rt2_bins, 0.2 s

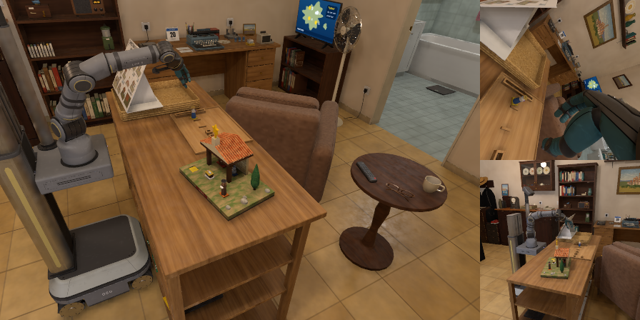R 559 -14 274, 34 -4 -94, 46 88 13, 37, tips 12 15 104, 18 64 105, 3 64 105. Base. Camera 187 -1235 752, 39 72 -58, 89 -45 4

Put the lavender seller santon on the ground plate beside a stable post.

0 132 148 108 120 122 154 138 128 128 128 128 128 128 128 128 128 128 128 128
